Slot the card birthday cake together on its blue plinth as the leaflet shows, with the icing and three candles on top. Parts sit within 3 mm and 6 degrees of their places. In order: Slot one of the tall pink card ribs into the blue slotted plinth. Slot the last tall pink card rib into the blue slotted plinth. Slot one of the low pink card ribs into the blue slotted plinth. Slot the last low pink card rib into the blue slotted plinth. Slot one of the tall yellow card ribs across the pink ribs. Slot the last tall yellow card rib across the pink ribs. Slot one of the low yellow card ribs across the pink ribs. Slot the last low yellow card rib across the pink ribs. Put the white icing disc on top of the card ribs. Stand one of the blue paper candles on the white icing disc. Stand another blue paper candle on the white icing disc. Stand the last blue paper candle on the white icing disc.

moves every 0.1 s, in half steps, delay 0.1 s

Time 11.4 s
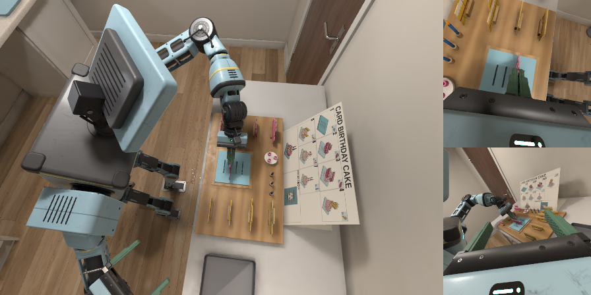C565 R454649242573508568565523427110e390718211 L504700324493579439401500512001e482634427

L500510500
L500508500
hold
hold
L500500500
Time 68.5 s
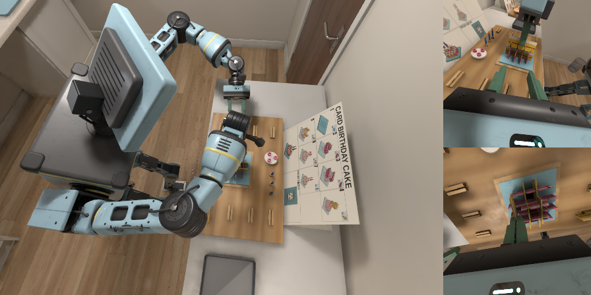C565 R510696335500600500488500401001e473636268 L512690372499538408400500501044e451653467

R500510500
R500510500
R500510500
R499512498499502498500
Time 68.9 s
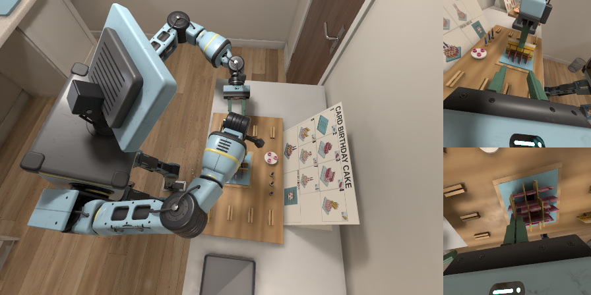C565 R510699335500600499488500401001e474637268 L512690372499538408400500501044e451653467

R500512500
R500510500
R500510500
R500512500
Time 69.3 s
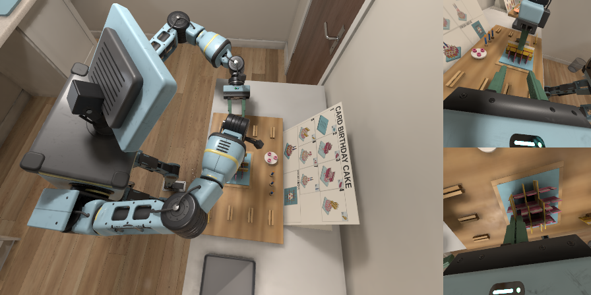C565 R510700335501600499487499401001e474637268 L512690372499538408400500501044e451653467

R500512500
R500510500
R500510500
R500510500
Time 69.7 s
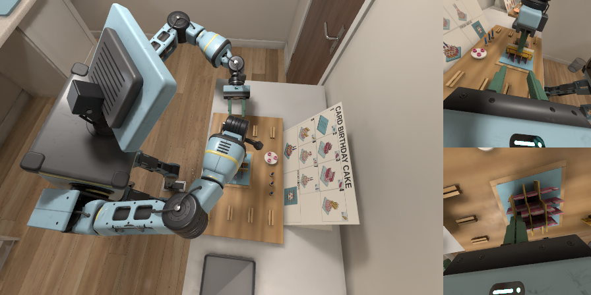C565 R510703335501600499487499401001e474639267 L512690372499538408400500501044e451653467

R500510500
R500512500
R500512500
R500510500
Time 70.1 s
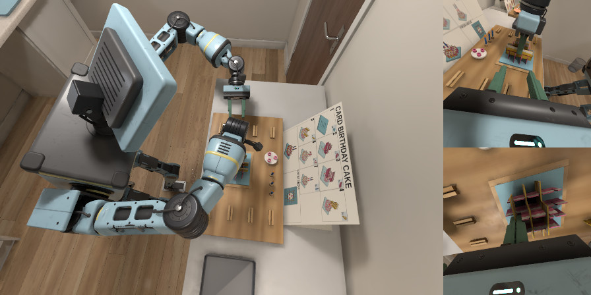C565 R510706335501600499487499401001e474640267 L512690372499538408400500501044e451653467

R500510500
R500510500
R500512500
R500512500
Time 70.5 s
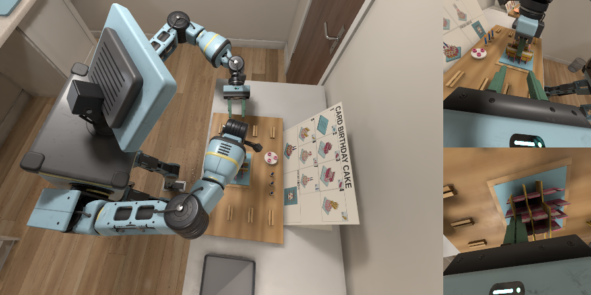C565 R510708335501600499487499401001e475641267 L512690372499538408400500501044e451653467

R500510500
R500510500
R500512500
R500512500
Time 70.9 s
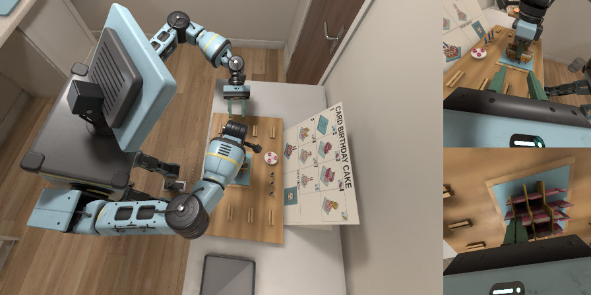C565 R510710335501600499487499401001e475642268 L512690372499538408400500501044e451653467

R500508500
hold
hold
hold
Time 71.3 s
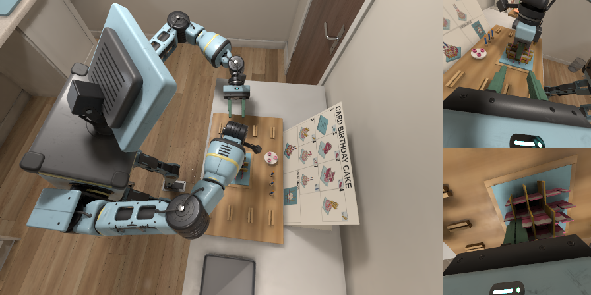C565 R510711335501600499487499401001e475643268 L512690372499538408400500501044e451653467

hold
hold
R500500500 L500500500
hold
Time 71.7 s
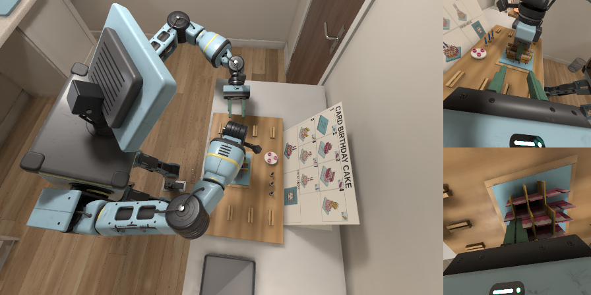C565 R510711335501600499487499401001e475643268 L512690372499538408400500501044e451653467

hold
hold
R500500500500500500512
hold
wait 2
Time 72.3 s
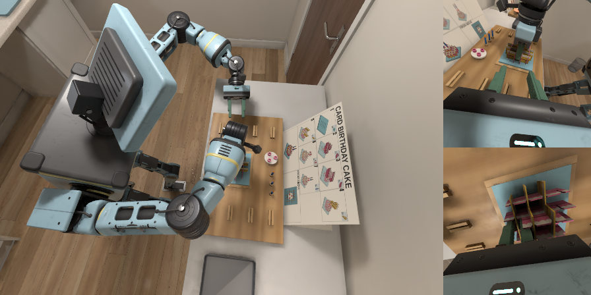C565 R510711335501600499487499401013e475643268 L512690372499538408400500501044e451653467

R500494500
R500478500
R500460500
R500448500
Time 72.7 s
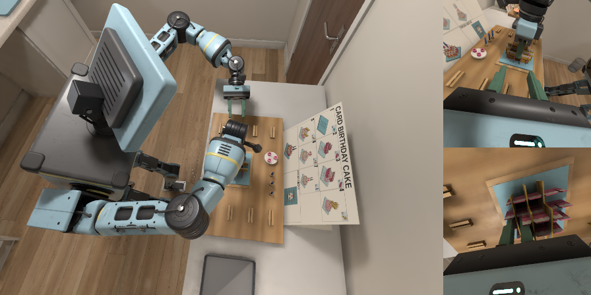C565 R510708335501600499487499401013e475642267 L512690372499538408400500501044e451653467

R498442497500496500500
R494440490500490500500
R490446480500484500500
R485470467500474500500
